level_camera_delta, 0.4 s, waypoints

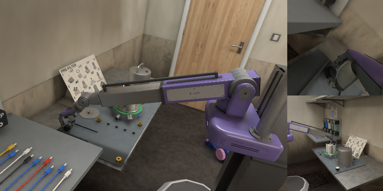R -346 811 971, 0 100 0, -98 0 22, 37, tips 15 21 122, 24 73 123, 6 74 123, -8 32 78, -18 32 70. Base. Camera 1555, 7 49 87, 99 -14 0

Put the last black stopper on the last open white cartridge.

R501503500500500500469t501512499i500489500m500490500r500500499l501500500 B500500500
